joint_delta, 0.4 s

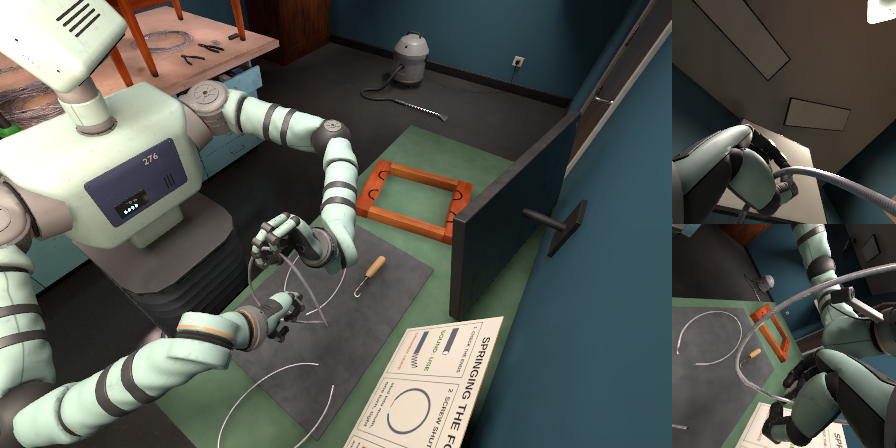R joints 63 38 -37 96 -116 78 115, 517 -21 265, 25 20 -95, -9 98 19, 13, tips 14 22 91, 14 57 92, 5 37 62. L joints 84 40 -76 82 -97 -77 -119, 501 -49 500, -8 -97 22, -1 -22 -98, 0, tips 14 -34 90, 17 -40 91, 5 -38 53. Torso joints 262. Base. Camera 720 -182 834, -37 54 -76, 82 58 1

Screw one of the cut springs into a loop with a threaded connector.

R429522600472674517322499t500500500i500500500m500500500 L508499503507496497522500t504477482i505520479m500500500 B500500500
